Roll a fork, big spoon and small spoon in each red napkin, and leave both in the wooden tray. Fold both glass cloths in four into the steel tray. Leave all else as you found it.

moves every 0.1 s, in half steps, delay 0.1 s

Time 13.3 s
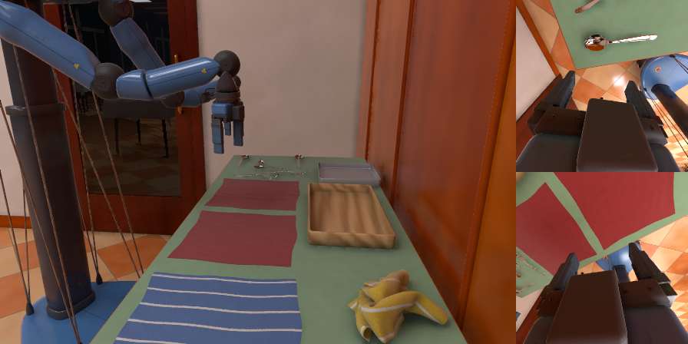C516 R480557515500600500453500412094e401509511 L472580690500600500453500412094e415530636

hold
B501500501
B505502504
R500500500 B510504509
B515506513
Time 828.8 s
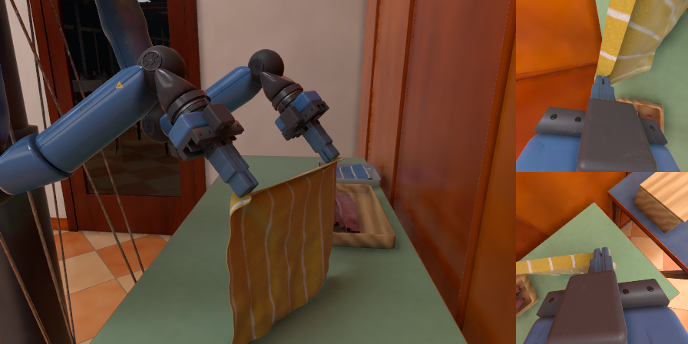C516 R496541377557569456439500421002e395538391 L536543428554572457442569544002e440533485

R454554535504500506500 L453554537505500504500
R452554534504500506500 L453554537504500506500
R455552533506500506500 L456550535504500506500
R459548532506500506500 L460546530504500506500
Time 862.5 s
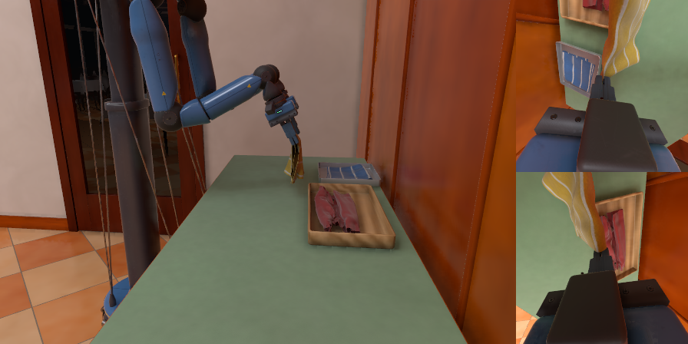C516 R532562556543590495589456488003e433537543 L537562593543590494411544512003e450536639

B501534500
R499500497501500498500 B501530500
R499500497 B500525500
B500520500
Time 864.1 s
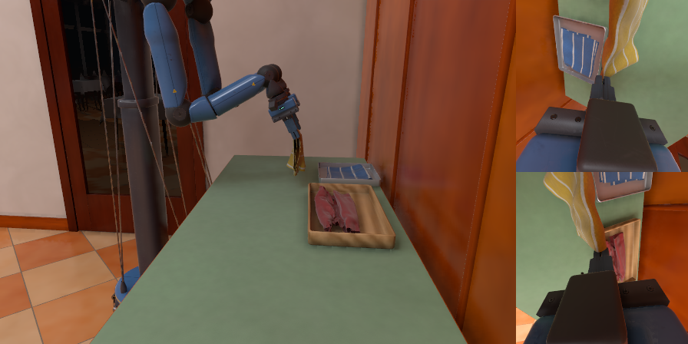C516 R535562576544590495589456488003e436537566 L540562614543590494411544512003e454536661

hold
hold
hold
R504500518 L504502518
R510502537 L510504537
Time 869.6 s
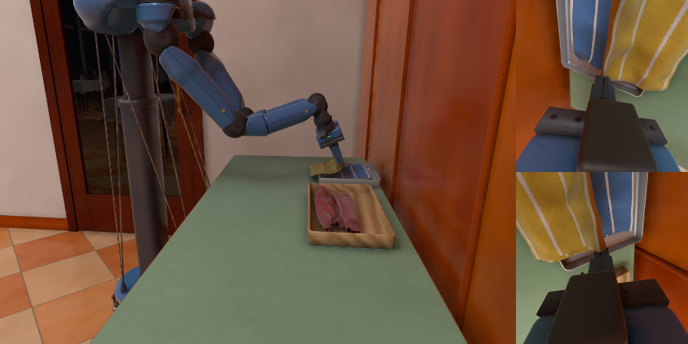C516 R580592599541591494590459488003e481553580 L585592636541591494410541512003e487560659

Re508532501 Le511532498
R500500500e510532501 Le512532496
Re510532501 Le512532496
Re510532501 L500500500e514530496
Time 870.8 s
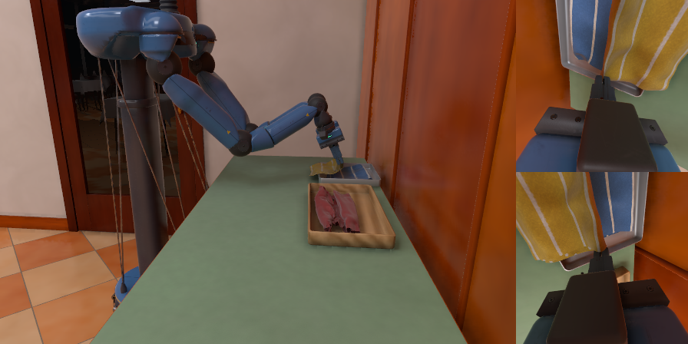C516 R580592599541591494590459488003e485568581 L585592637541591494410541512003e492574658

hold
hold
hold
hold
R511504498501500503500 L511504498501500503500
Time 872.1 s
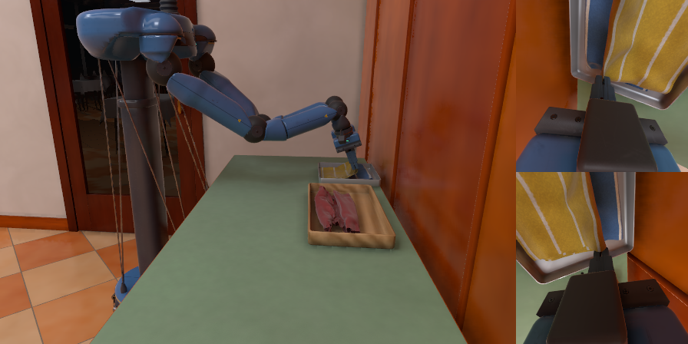C516 R595597596534594496593466487003e497555581 L600597634534594495407534512003e505564655

R529522497501500503500 L529520497501500503500
R527522497501500503500 L527520497
R525520496501500503500 L522520497499500502500
R518518498 L518518498501500504500
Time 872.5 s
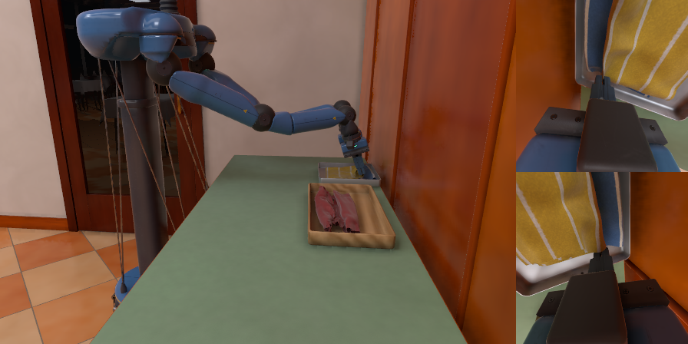C516 R602603596531595496594469487003e506541581 L607602633531595496406532512003e511557654

R513512498499500502500 L513512498
L507506498
hold
hold
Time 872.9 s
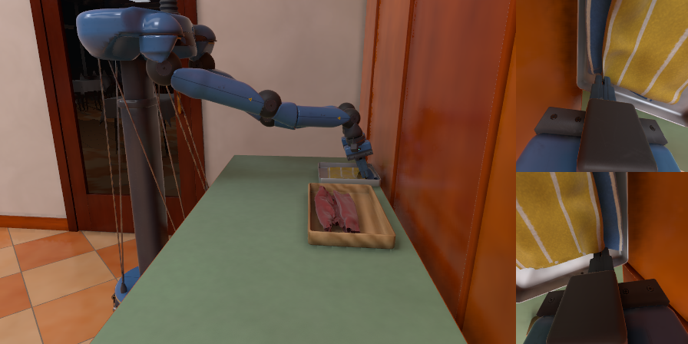C516 R604605596530595496594470487003e509533582 L609604633530595496406530513003e513553654

R500500500
R500502500500500500508 L500502500500500500508
hold
hold
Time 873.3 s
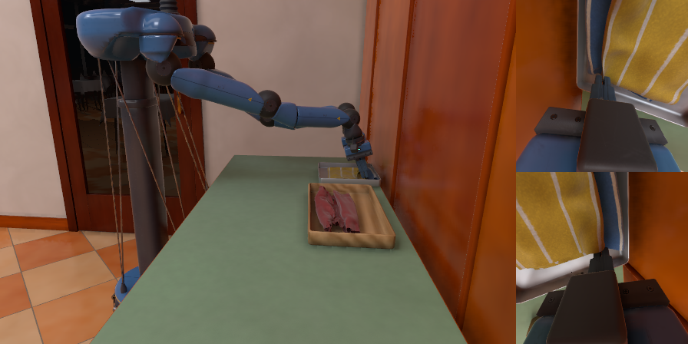C516 R604605596530595496594470487003e509533582 L609604633530595496406530513003e513553654

hold
hold
hold
R500500500500500500511 L500498500500500500511
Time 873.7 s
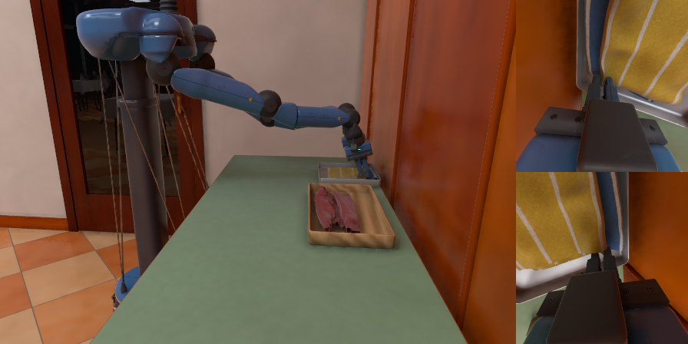C516 R604605596530595496594470487011e509533582 L609604633530595496405530513011e513553654

hold
R502498501 L503500499
R505498498501500498500 L506498500499500497500
R510496497e507474498 L511494500499500496500
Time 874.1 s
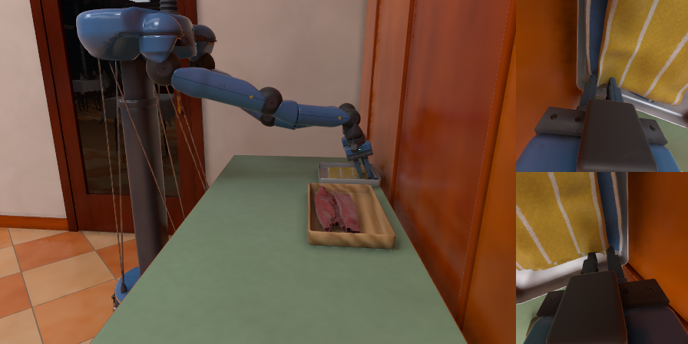C516 R604605596530595496594469487022e510530582 L609604633530595496406530513022e514553654

R510494497499500496500e510480501 L511492500499500496500
R513488498498500493503e498502499 L511490500499500496503
R510488497498500493500 L510486501498500493500
R508484496499500491500 L508484503499500491500
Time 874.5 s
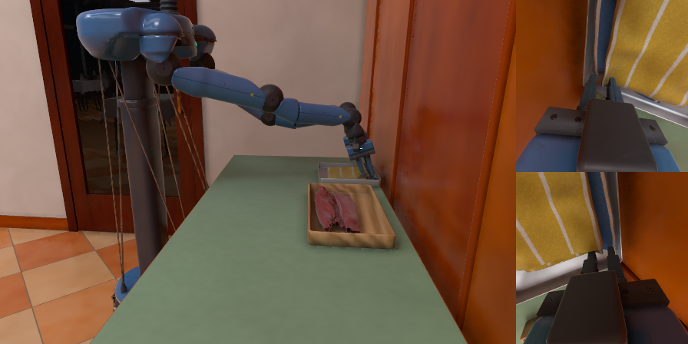C516 R607603595534594496593466488022e511528582 L612603633534594496407534512022e514552654

R503478497499500491500 L506480502499500491500
R499474497499500491505 L501478503499500491504
R490472499500500494500 L490476505500500494500
R479472499499500496505 L481472506499500496506
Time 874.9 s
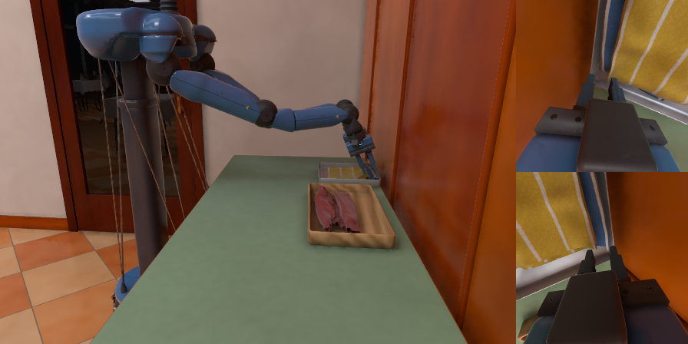C516 R607598594540591495591459488030e505544581 L612597634540591495409541512029e511557655

R470468500499500496500 L470470507499500496500
R461468501499500497506 L461470508499500496505
R463472502499500497500 L462474506
R470478502 L471480505
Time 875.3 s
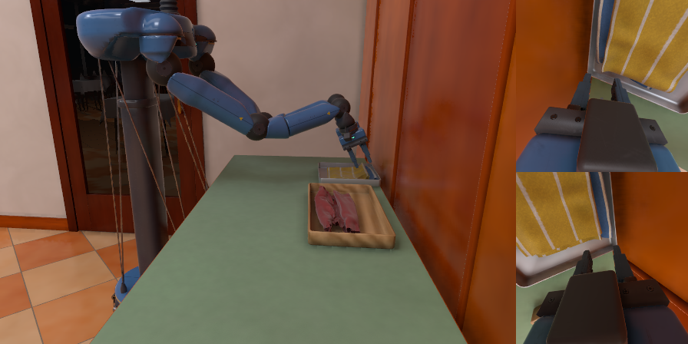C516 R600592594543590495590457488041e499553580 L605592635543590494411543512040e507562656

R483490500 L484490503500500500500
R496498501 L496496501
hold
hold
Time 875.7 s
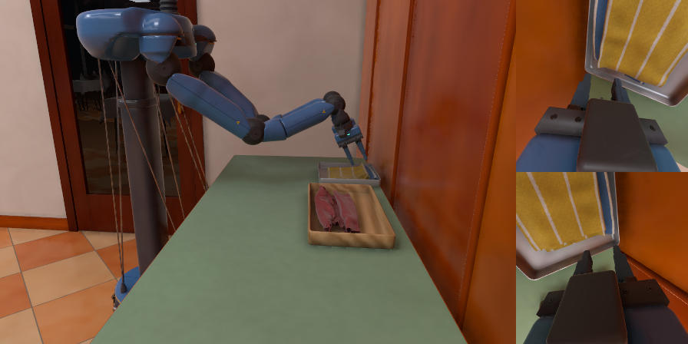C516 R597590595543590495589457488041e496557580 L602589636543590494411544512040e504565656

R500498500
R500492500e500494500 L500492500e500494500
R500484500e500484500 L500484500e500484500
R500472500e498472499 L500472500e500472500
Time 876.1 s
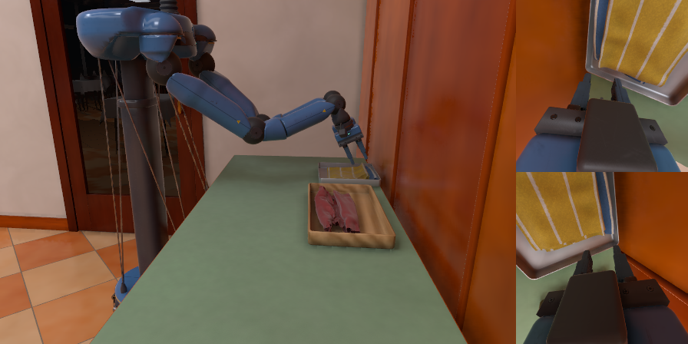C516 R597588595543590494589457488041e496556580 L603588636543590494411543512040e504564656

R498462499e500464500 L498462499e500464500
R498452499e500460500 L498452499e501458498
R500448500e502458501 L498448499e503456499
R500454500e500458500 L500454500e503458499
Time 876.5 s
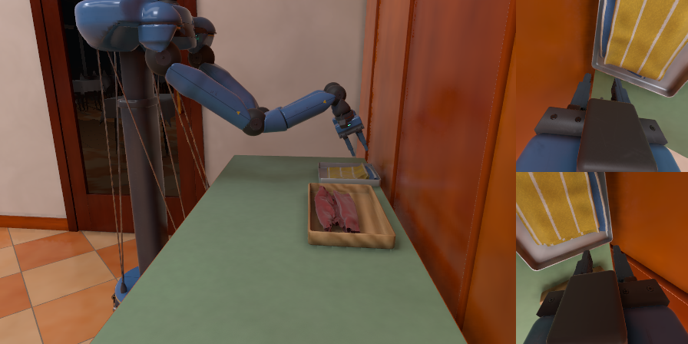C516 R597579594543590495589457488041e497548580 L602579636543590494411543512040e505557656

R500460500e500462500 L500460500e500460500
R500464500e498464499 L500464500e500462500
R500462500e500462500 L500462500e500462500
R499462502e498462499 L499462502e500462500
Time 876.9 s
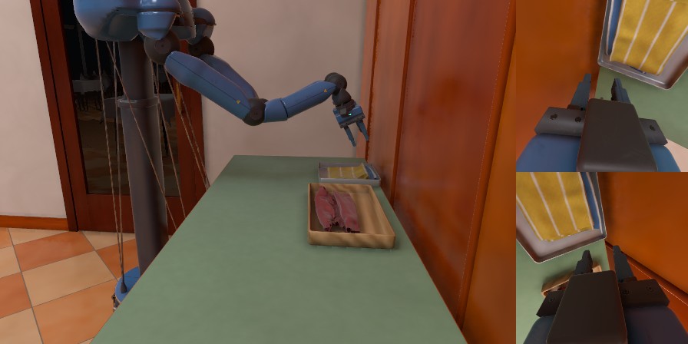C516 R597569594543590495589457488041e497537581 L603569636543590494411543512040e505546656

R499460502e500462500 L499460502e500462500
R498462499e498464499 L498462499e500462500
R498460499e498462499 L498460499e500462500
R500460500e500460500 L500460500e500460500
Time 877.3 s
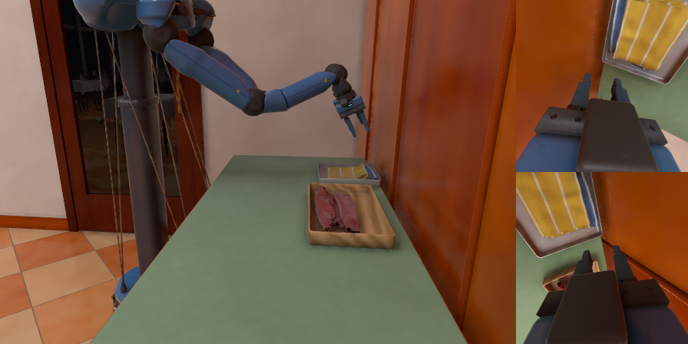C516 R597562595543590494589457488041e497531581 L602561636543590494411543512040e505539656

R500460500e500460500 L500460500e500460500
R500460500e500462500 L500462500e500460500
R500462500e498462499 L500462500e498462499
R500462500e498462499 L500460500e500462500
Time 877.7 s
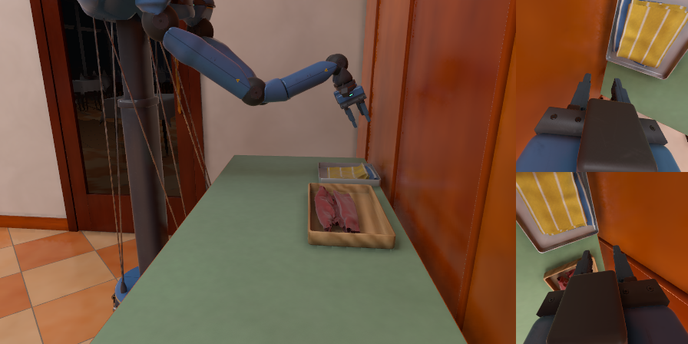C516 R597553595543590495589457488041e497522581 L603553636543590494411543512040e505530656

R498462499e498462499 L498460499e500462500
R498462499e498462499 L498462499e498462499
R500466500e498462499 L500468500e498462499
R500476500e498468499 L500476500e496468501
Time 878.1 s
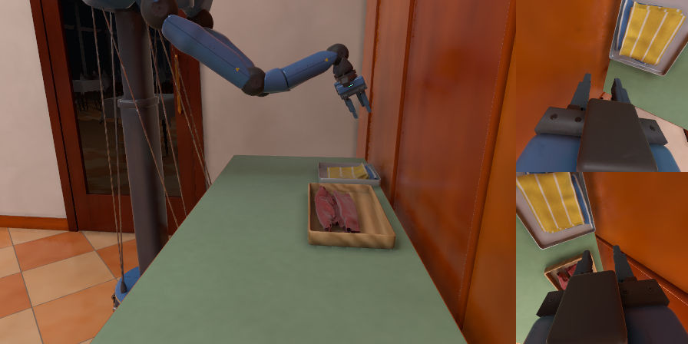C516 R597544595543590495589457488041e497513580 L602544636543590494411543512040e505522656

R500488500e498482499 L500486500e497482501
hold
L500500500
hold
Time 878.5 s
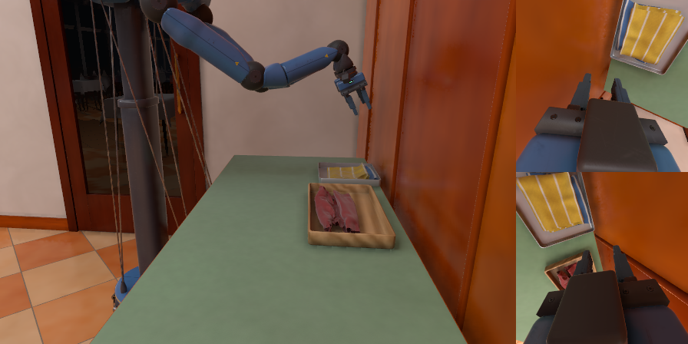C516 R597542595543590494589457488041e496509580 L602542636543590494411543512040e504517656

hold
R494498498 L496498501
R477500492 L480500503
R459504484501500498504 L462504506501500498505
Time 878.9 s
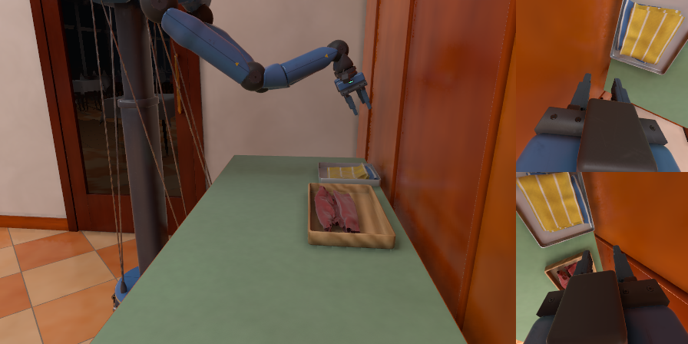C516 R596542594543590495589457488041e496509580 L602542636543590494411543512040e504517656

R443506476 L447508507
R430510469499500497500 L435510509499500497500
R421512464499500497500 L426510510
R414514461499500497505 L421512513501500498505
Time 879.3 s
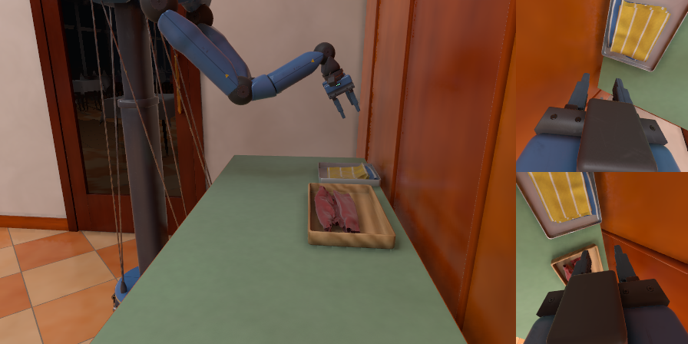C516 R580545587545589495588455488045e482524576 L587544638545589494412545512045e492528658

R410514460499500497500 L417514513501500498500
R406514459499500497500 L413516514499500497500
R404516458 L411516513499500497500
R403516457501500498505 L411514511501500498505
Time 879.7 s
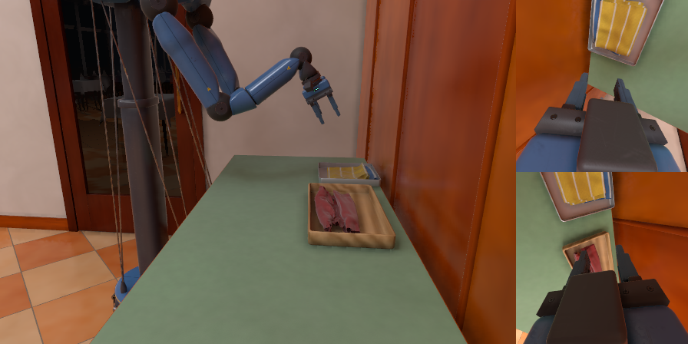C516 R560548578547588494587453489050e464536570 L568548641547588494413548511050e474538662

R408514459499500497500 L416514511501500498500
R414514461499500497500 L421514513499500497500
R423514467 L430514512
R432512470500502500505 L437512510501500498505
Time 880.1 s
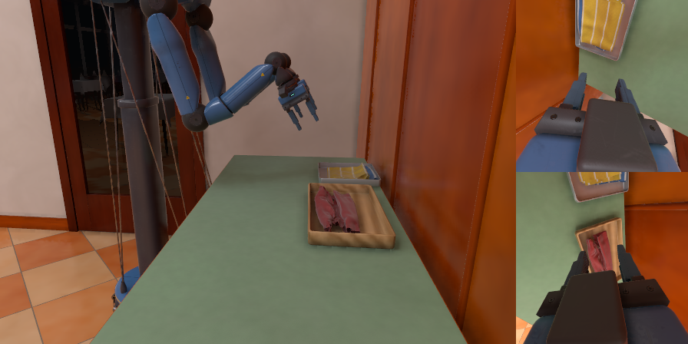C516 R542550571549587494586451489055e449542567 L552550643549587493414549511055e461542665

R447508475498502499500 L451508508
R460506482 L465506505
R478504490500500500500 L480504502
hold
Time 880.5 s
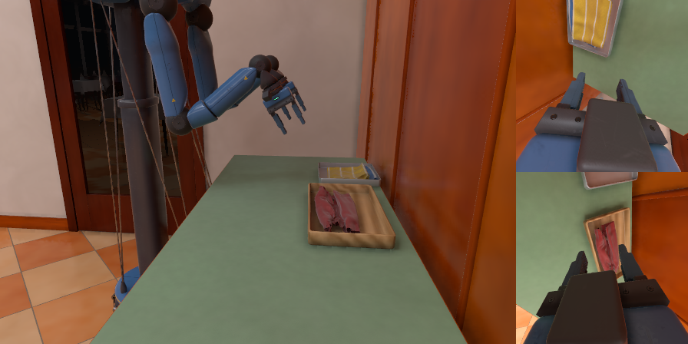C516 R531552566550587494586450488060e436544565 L542552645550587494414550511060e449544668

hold
L502500501
R500500500
hold
